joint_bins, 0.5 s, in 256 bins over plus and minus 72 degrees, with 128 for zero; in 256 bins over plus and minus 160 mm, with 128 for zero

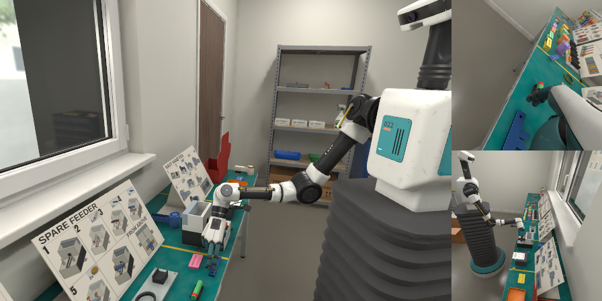R joints 19 13 73 48 -78 -72, 480 -230 800, 2 2 -100, 43 90 3, 96, tips 15 -14 122, 23 106 124, 7 106 125, -10 42 58, -22 41 52. Torso joints 450. Base. Camera 618 530 1424, -19 -94 -27, -98 19 4

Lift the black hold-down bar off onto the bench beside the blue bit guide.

108 135 181 116 126 187 255 128 129 129 128 128 128 128 128 128 128 128 132 128 127 132 128 128 128 128
